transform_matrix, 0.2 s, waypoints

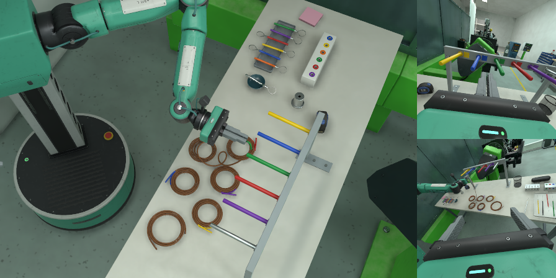R 549 -28 1291, 20 88 -44, 93 -31 -20, 110. L 556 659 1149, 70 71 -7, 72 -70 0, 4. Camera 1164 370 2454, -44 13 -89, 31 95 -1
right matrix: 0.307 0.930 0.200 0.549 0.367 -0.310 0.877 -0.028 0.878 -0.196 -0.437 1.291; gripper: 0.110
left matrix: 0.044 0.716 0.697 0.556 0.049 -0.698 0.714 0.659 0.998 0.003 -0.066 1.149; gripper: 0.004

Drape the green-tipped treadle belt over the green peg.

right matrix: 0.306 0.931 0.200 0.549 0.366 -0.309 0.878 -0.028 0.879 -0.196 -0.436 1.292
left matrix: 0.044 0.716 0.696 0.581 0.050 -0.698 0.715 0.681 0.998 0.003 -0.066 1.155; gripper: 0.000
